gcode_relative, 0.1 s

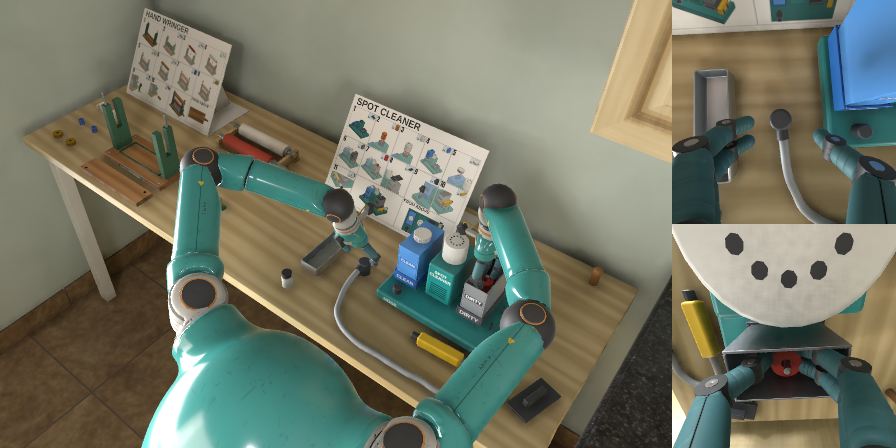R 629 -83 124, 1 -4 -100, 100 2 1, 24, tips 0 -20 145, 12 19 146, -12 22 146. L 543 205 87, 38 -2 -93, -10 -99 -1, 64, tips 0 41 145, 12 -40 146, -12 -40 147. Base. Camera -340 -430 1219, 56 46 -69, 63 -78 0

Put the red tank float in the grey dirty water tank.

T1 G91 G1 X0.0 Y0.0 Z-0.5 A0.0 B0.0 C0.0 S23.9
T1 M100 (thumb) 0.0 -3.1 0.1
T1 M100 (index) 0.0 2.5 0.0
T1 M100 (middle) 0.0 3.5 0.5
T2 G91 G1 X0.0 Y0.0 Z0.0 A0.0 B0.0 C0.0 S64.9
